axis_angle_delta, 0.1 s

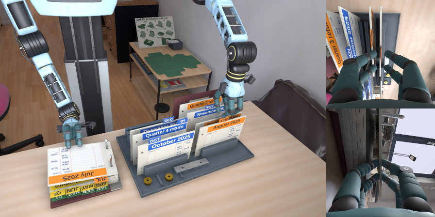R 464 -47 817, 99 13 3, -4 12 99, 0, tips 19 -8 130, 19 6 131, -19 6 131, -19 -8 130. L 516 486 944, 0 0 -100, 98 19 0, 16, tips 19 16 131, 19 -16 131, -19 -17 131, -19 16 131. Base. Camera 1111 73 1438, -77 23 -59, 25 97 6

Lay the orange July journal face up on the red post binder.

right position: 0.0 0.0 0.0; rotation: -0.53 -0.68 0.50 0.2; thumb: 0.0 0.8 -0.4; index: 0.0 -1.5 -0.8; middle: 0.0 -1.5 -0.8; ring: 0.0 1.3 -0.7
left position: 0.0 0.1 -0.7; rotation: -0.11 0.09 -0.99 0.3; gripper: 0.8; thumb: 0.0 -0.5 0.0; index: 0.0 0.4 0.0; middle: 0.0 0.4 0.0; ring: 0.0 -0.4 0.0
base: 0.0 0.0 0.0
